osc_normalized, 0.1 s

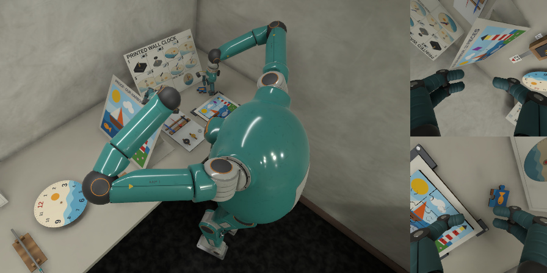R 391 -411 62, 10 -3 -99, 70 -71 9, 45, tips 0 -31 130, 12 31 131, -12 31 131. L 404 102 351, 61 -22 -76, -26 85 -46, 45, tips 0 31 130, 12 -31 131, -12 -31 131. Base. Camera -60 604 1077, 24 -56 -80, -88 -47 7

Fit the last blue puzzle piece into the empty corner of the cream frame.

[0.074, -0.049, -0.054, 0.027, 0.037, -0.068, 0.28, 0.000, 0.000, 0.000, 0.000, 0.000, 0.000, 0.000, 0.000, 0.000, 0.000, 0.000, 0.000, 0.000, 0.000, 0.000, 0.28, 0.000, 0.000, 0.000, 0.000, 0.000, 0.000, 0.000, 0.000, 0.000, 0.000, 0.000, 0.000]
